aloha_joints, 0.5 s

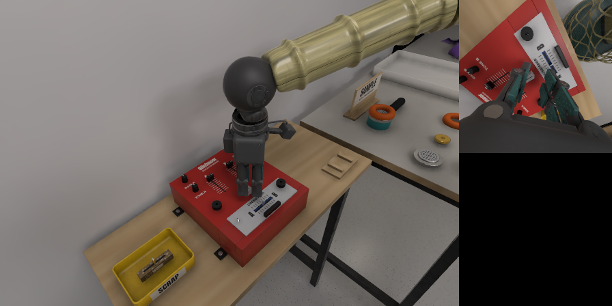R joints 136 38 62 124 -59 -75 23, 549 -79 118, 0 0 -100, -77 64 0, 30. Torso joints 410. Camera 208 162 564, 66 -37 -65, -54 -84 -6
[2.374, 0.665, 1.087, 2.166, -1.022, -1.308, 0.393, 0.27, 0.410]

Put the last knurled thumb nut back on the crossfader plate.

[2.214, 0.649, 1.268, 2.133, -1.087, -1.408, -0.623, 0.27, 0.410]
